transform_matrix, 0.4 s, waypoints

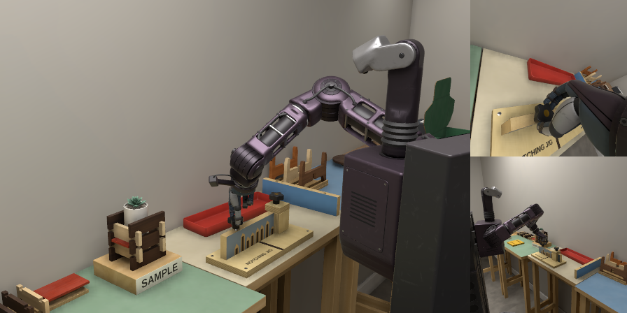R 445 113 111, 0 0 -100, 90 -43 0, 29, tips 11 18 104, 20 62 105, 5 59 104, -8 34 53, -17 33 48. Base. Camera -636 801 641, 81 -51 -28, -53 -85 1
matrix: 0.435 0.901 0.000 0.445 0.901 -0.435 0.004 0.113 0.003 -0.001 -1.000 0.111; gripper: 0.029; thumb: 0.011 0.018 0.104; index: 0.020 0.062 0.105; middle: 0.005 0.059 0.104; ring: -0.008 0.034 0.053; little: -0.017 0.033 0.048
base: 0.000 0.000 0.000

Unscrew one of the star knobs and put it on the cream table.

matrix: 0.456 0.890 -0.001 0.442 0.890 -0.456 0.003 0.114 0.002 -0.002 -1.000 0.112; gripper: 0.012; thumb: 0.014 0.026 0.103; index: 0.019 0.053 0.104; middle: 0.005 0.053 0.104; ring: -0.008 0.034 0.050; little: -0.017 0.033 0.046
